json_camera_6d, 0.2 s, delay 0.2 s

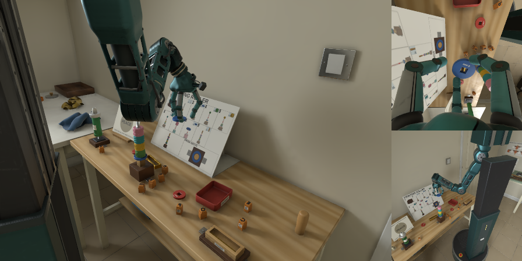R -44 -56 901, 0 94 35, -95 11 -28, 53, tips 0 -31 152, 32 18 153, -32 18 153. Base. Camera 1351, 2 -91 -41
{"arm": {"position": [-0.044, -0.056, 0.901], "rotation": [0.304, 0.336, -0.892, -0.953, 0.108, -0.284], "gripper": 0.053, "thumb": [0.000, -0.031, 0.152], "index": [0.032, 0.018, 0.153], "middle": [-0.032, 0.018, 0.153]}, "base": [0.000, 0.000, 0.000]}

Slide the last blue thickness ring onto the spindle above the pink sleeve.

{"arm": {"position": [-0.164, -0.078, 0.895], "rotation": [0.490, 0.364, -0.792, -0.871, 0.180, -0.456], "gripper": 0.039, "thumb": [0.000, -0.031, 0.151], "index": [0.027, 0.016, 0.151], "middle": [-0.027, 0.016, 0.151]}, "base": [0.000, 0.000, 0.000]}
